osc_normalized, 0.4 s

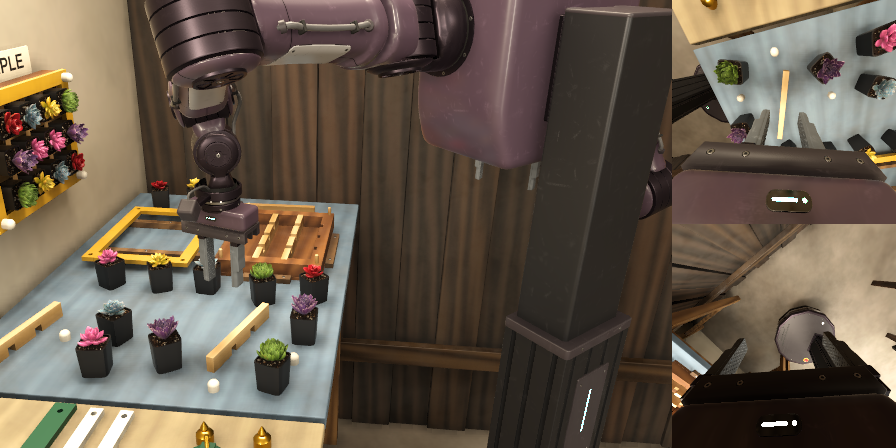R 277 -303 973, 0 -1 -100, -93 -36 0, 110. L 241 407 952, 0 0 -100, 85 53 0, 40. Base. Camera -550 764 1411, 74 -54 -40, -58 -81 2

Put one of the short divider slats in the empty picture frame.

[0.000, 0.000, 0.000, 0.000, 0.000, 0.000, -1.00, 0.089, -0.142, -0.264, -0.001, 0.002, -0.014, 0.27, 0.000, 0.000, 0.000]
